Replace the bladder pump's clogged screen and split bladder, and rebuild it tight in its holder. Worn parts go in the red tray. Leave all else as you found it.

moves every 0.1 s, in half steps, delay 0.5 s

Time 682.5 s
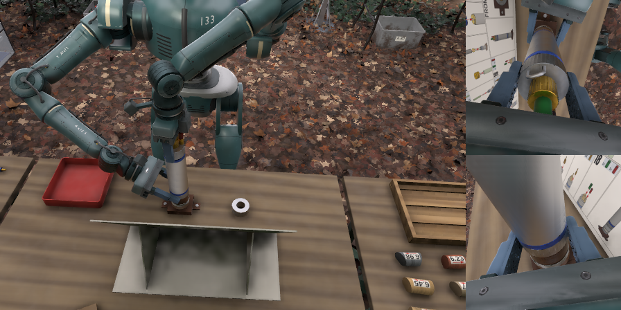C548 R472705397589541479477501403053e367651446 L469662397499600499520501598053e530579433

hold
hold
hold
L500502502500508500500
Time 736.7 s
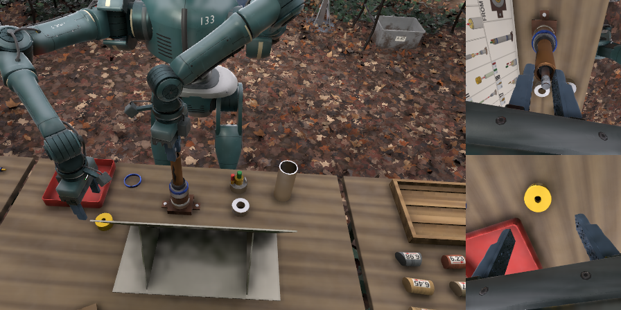C548 R412697380500600500486500401076e372616438 L469664397500600500526500597023e530581431

L500500500500610500500
L500500500500612502500e511520489
L500500500502612502500
L500500500500612500500
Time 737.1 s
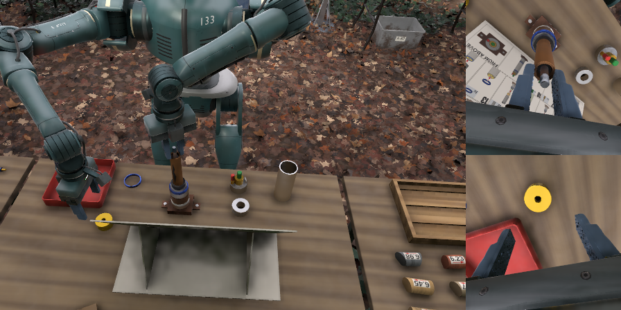C548 R412697380500600500486500401076e372617438 L469664397500600500593500537023e534587428

L500502500500612500500
L500500500500612500500
L500500500500610500500
L500500500500610500500e505516495
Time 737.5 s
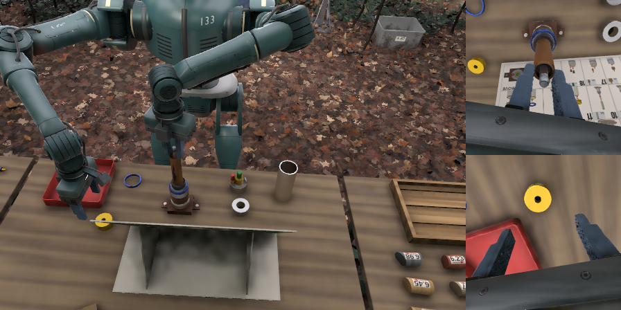C548 R412697380500600500486500401076e372616438 L469664397500600499590500456023e537592425

L500502500502612500500
L500500500502612500500
L500500500500612502500
L500500500500604502500
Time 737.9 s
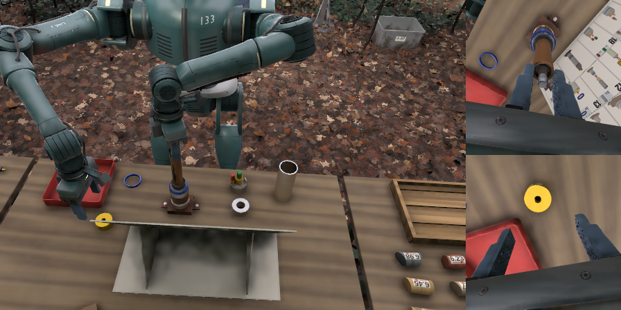C548 R412697380500600500486500401076e372616438 L469664397500600500528500404023e539598423

L500500500500566500500e498504498
L500500500
L500500500500504500500
L500500500500500500477
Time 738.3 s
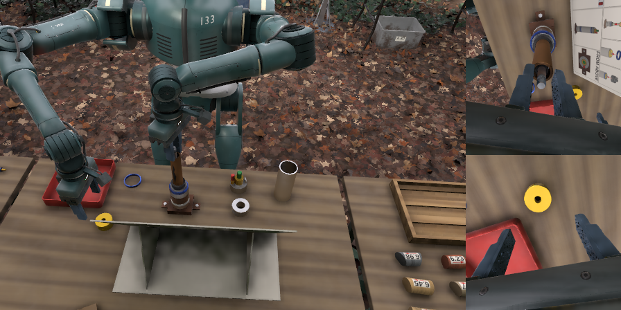C548 R412697380500600500486500401076e372616438 L469664397500600500458500409023e540602421

L500500500
hold
hold
hold
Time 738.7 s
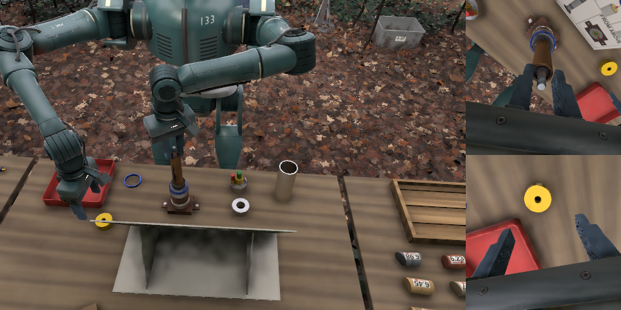C548 R412697380500600500486500401076e372616438 L469664397500600499414500450023e541604421

hold
L500500500500492500500
L500500500500454500500
L500500500500414500500
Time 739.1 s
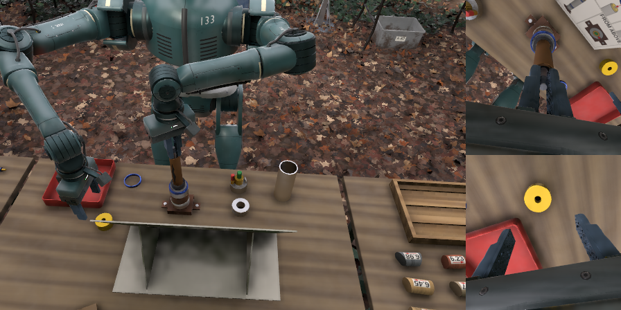C548 R412697380500600500486500401076e372616438 L469664397500600499414500450010e541604421

L500500500500396500500
L498500500500392500500e495480507
L498500500500392500500
L498500500500392500500
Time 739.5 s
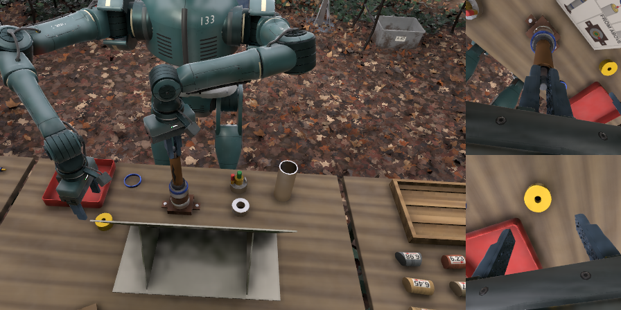C548 R412697380500600500486500401076e372616438 L469664397500600499415500448009e541604421

L500500498500392500500
L500500498500392500500e493476509
L498500500500392500500
L498500500498392498500
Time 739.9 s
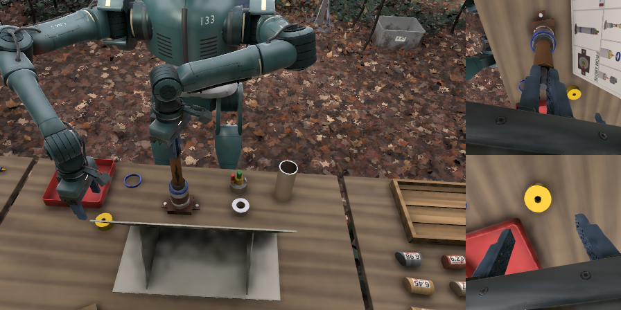C548 R412697380500600500486500401076e372616438 L470664397500600500469500405009e540601422

L500500500500392500500
L500500498500392500500
L500500498500392500500e485472512
L498500500498392498500
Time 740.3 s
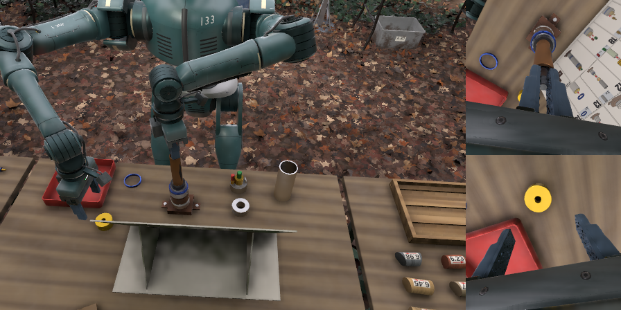C548 R412697380500600500486500401076e372617438 L470664397500600500547500412009e539597423

L500498500498392498500
L500498500500392498500
L500498498500390500500
L500498500498392498500
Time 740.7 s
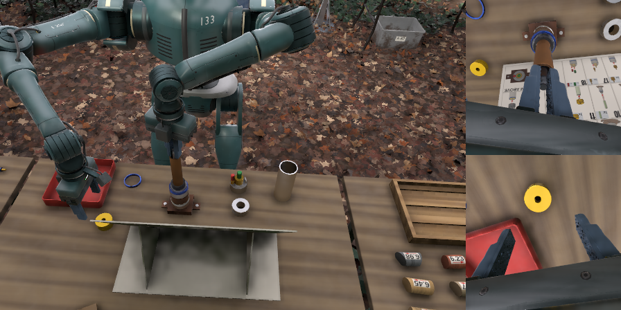C548 R412697380500600500486500401076e372617438 L470664397500600500596500472009e537592425

L500498500498392498500
L502498498500392500500
L502498498500392498500e473470523
L500498500500398498500
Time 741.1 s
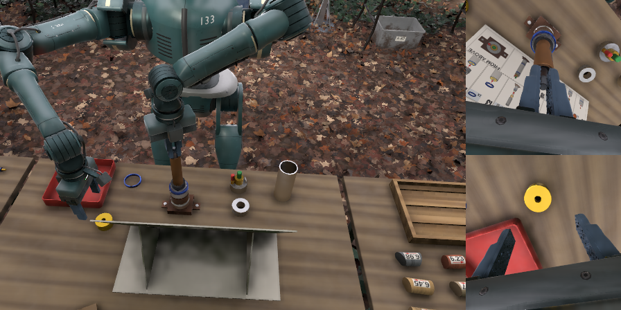C548 R412697380500600500486500401076e372616438 L469664397500600500587500550009e534586428

L500498500500436498500
hold
hold
L500498500498500500500
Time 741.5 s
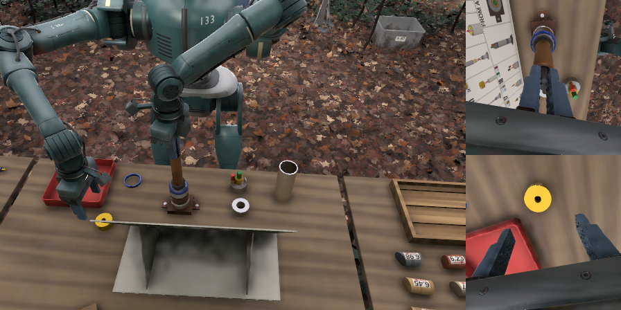C548 R412697380500600500486500401076e372616438 L469664397499600500524500597009e530581431

hold
hold
L502492498500500500500
L502486500
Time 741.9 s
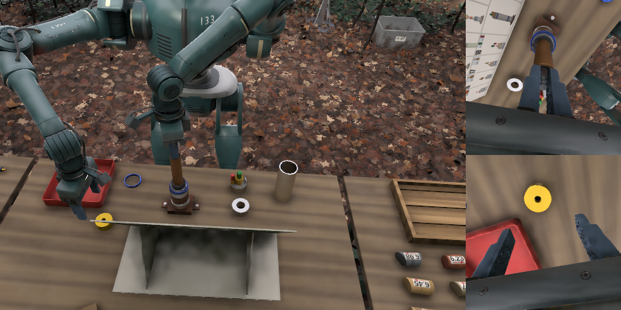C548 R412697380500600500486500401076e372616438 L469664397500600500476500597009e526577435

L500482500
L498482500
L498486500
L500492500
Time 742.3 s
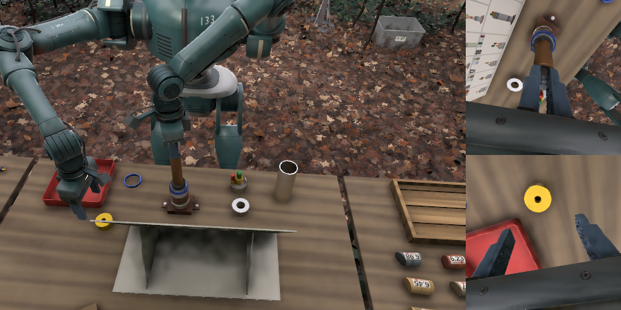C548 R412697380500600500486500401076e372616438 L469664397500600500476500597009e526577435

L500492500
hold
R504500502 L500490500
R523500507 L508474501
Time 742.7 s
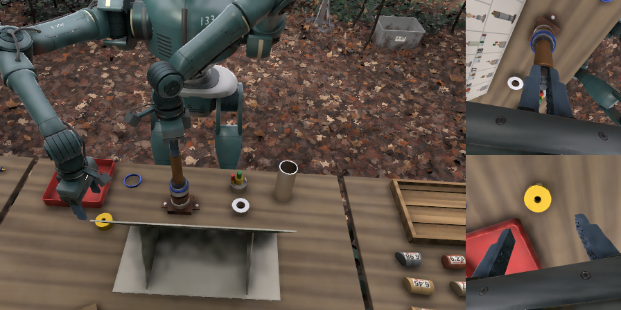C548 R412697380500600500486500401076e372616438 L469662397500600500476500597009e526576435

R548500514500498500500 L522458499
R571498524 L552466494
R586498528 L583484490
R592498529 L599504488
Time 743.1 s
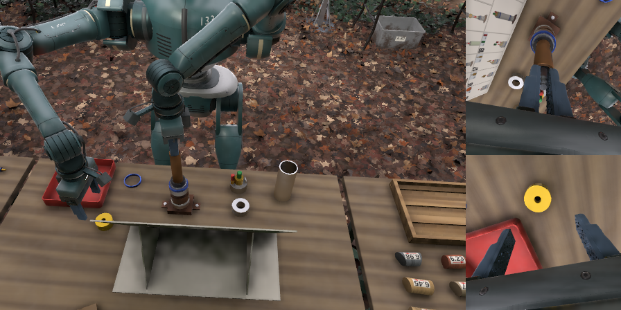C548 R412697380500600500486500401076e372616438 L469661397500600500476500597009e526576436

R596498531 L601514488
R596500531e555492475 L602518490
R596500531e559492475 L602518490e585526504
R594498531e562496479 L600518490e598546498
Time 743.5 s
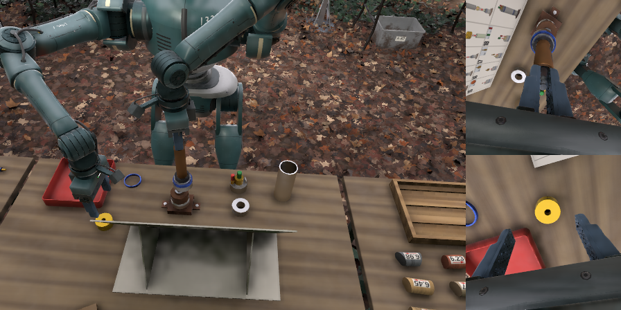C548 R419697382500600500487500401076e375616435 L473655397500600500476500597009e532573438

R590500530e562500480 L600520490502500500500e603560502
R580500527e557502485 L600520490e600568508
R565498522e549502488 L600520490e594574515
R548498516e537500494 L597518488e585574520
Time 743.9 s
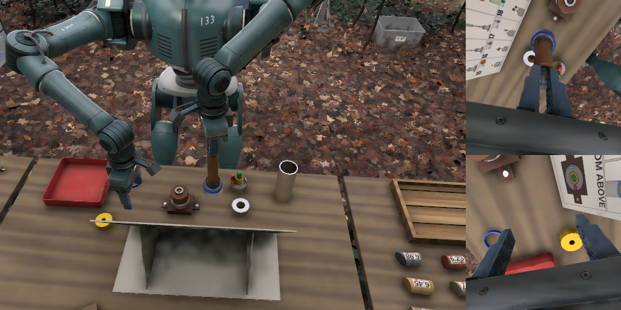C548 R442697388500600500487500401076e386615430 L496658393500600499476500597009e548574440

R533500510 L597518488e574572525
R517500504502500498500 L599520488e560558529
R504500502 L600522490e550552530
R498500500500500500500 L592528491e540544528
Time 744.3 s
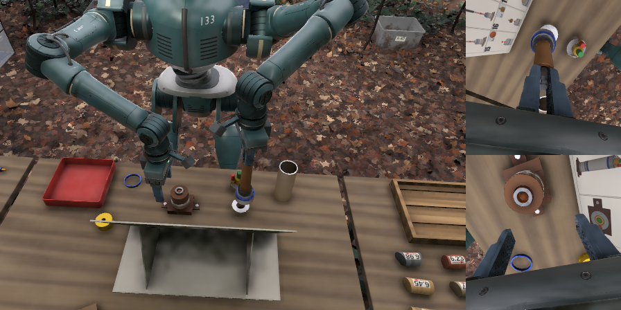C548 R459697394499600500487499401076e399614426 L516662391500600500476500597009e569586441

L581536490e529534521
L558544495e515522510
L530546498e508526501
L510538499e503526496
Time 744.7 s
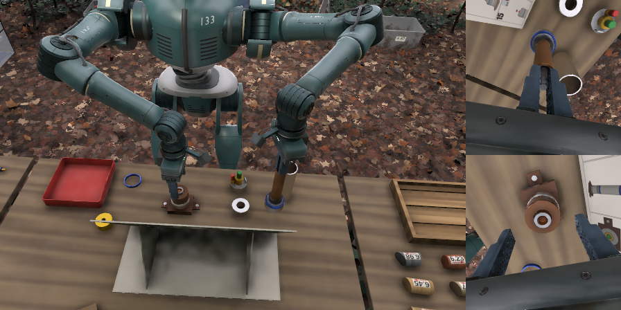C548 R469696397500600500487500401076e405615424 L540668388500600500476500597009e586600446

R500498500 L502524500e502518496
L498510500e500510496
L498502502
R500500500
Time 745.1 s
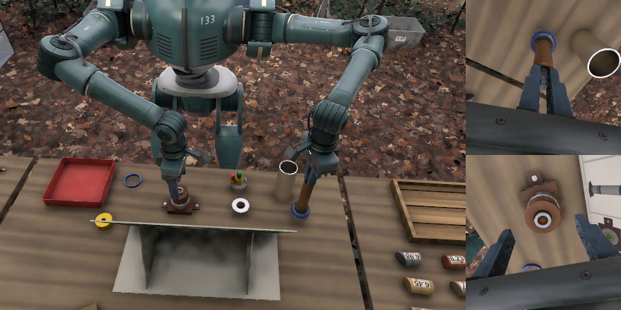C548 R469696397500600500487500401076e405614424 L558676386500600500476500597009e593608451

hold
R500504500500500500492 L498506500502500500514
R500520500
R498540500
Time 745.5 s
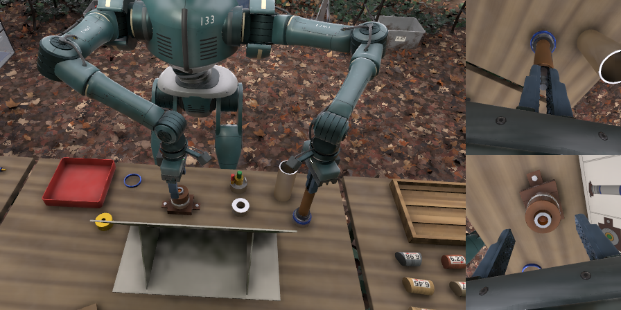C548 R469696397500600500487500401076e405615424 L559682385500600500476500597009e593612450

R500552500
R500552502
R500542502
R500526500500502500460 L500496502500500500540
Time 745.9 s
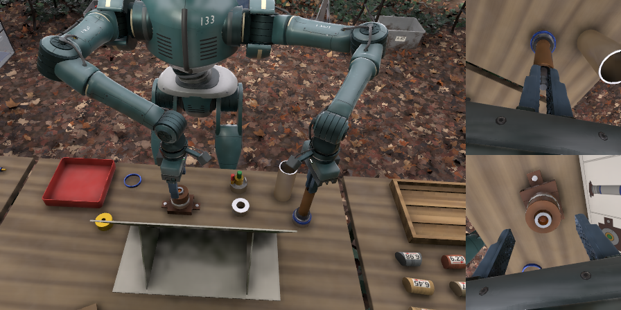C548 R469697397500600500487500401074e405615424 L559682385500600500476500597012e593613450

R500512500500502500460 L500476500500500500540
R500504500500500500460 L496454498500502500540
R500500500500498500460 L478450503500510500540
R500500500500500500490 L457462507500520500533
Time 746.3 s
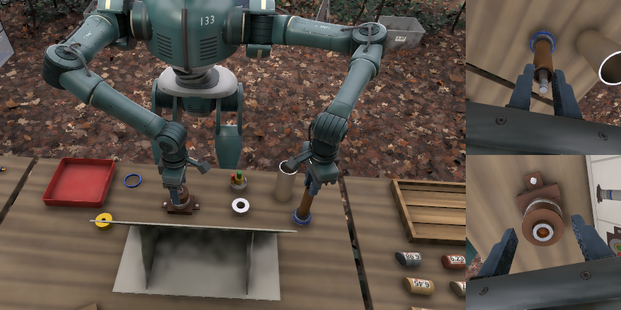C548 R469705397500600500487500401068e406620424 L559683385500600500476500597023e593613450

R500500500500500500490 L435498510500528500500
R500500500500500500490 L421534511500532500500
L417554514500534500500
R500498500 L417558514500534502500e467506460
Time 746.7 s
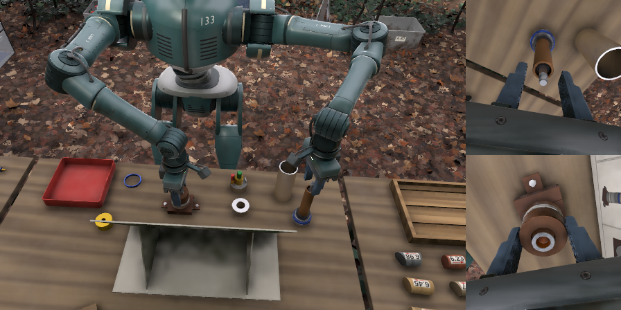C548 R469710397500600500486500401053e407623423 L559679385500600500476500597040e593611451

R500490500 L419560514500534502500
R500480498 L421560513500536500500
R500466498 L425562513500536502500
R500458500 L431564510500534502500
